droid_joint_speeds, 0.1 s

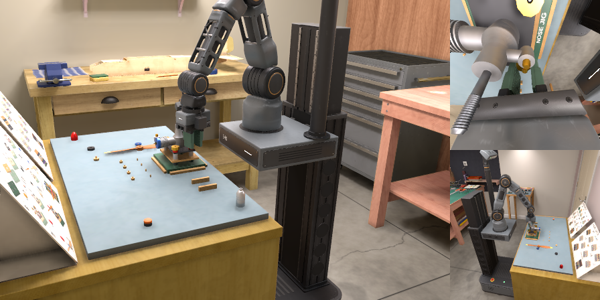R joints -17 13 135 0 32 -88, 361 89 99, 0 0 -100, -97 -26 0, 22. Torso joints 532. Base. Camera 852 1285 550, -42 -84 -34, -90 44 2

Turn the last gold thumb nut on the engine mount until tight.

[0.03, 0.03, -0.05, -0.01, 0.02, 1.02, 1.00, 0.000, 0.000, 0.000, 0.00]
